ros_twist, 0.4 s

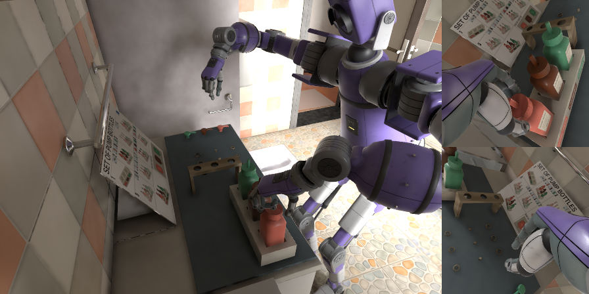R 394 -361 1066, 0 0 -100, 84 54 0, 10, tips 15 29 124, 15 65 125, 6 43 74, -10 40 65. L 465 177 987, -1 1 -100, -68 74 1, 50, tips 15 -14 124, 24 -79 125, 6 -79 125, -10 -40 65. Base. Camera 744 548 1497, -30 -76 -57, -92 40 -5

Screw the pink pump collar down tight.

right_twist: {linear: {x: 0.000, y: 0.000, z: 0.000}, angular: {x: 0.00, y: 0.00, z: 0.00}}
right_gripper: {position: 0.010}
right_thumb: {thumb_x: 0.000, thumb_y: 0.000, thumb_z: 0.000}
right_index: {index_x: 0.000, index_y: 0.000, index_z: 0.000}
right_middle: {middle_x: 0.000, middle_y: 0.000, middle_z: 0.000}
right_ring: {ring_x: 0.000, ring_y: 0.000, ring_z: 0.000}
left_twist: {linear: {x: 0.001, y: 0.001, z: 0.000}, angular: {x: 0.00, y: 0.00, z: 1.77}}
left_gripper: {position: 0.050}
left_thumb: {thumb_x: 0.000, thumb_y: 0.000, thumb_z: 0.000}
left_index: {index_x: 0.000, index_y: 0.000, index_z: 0.000}
left_middle: {middle_x: 0.000, middle_y: 0.000, middle_z: 0.000}
left_ring: {ring_x: 0.000, ring_y: 0.000, ring_z: 0.000}
cmd_vel: {linear: {x: 0.000, y: 0.000}, angular: {z: 0.000}}
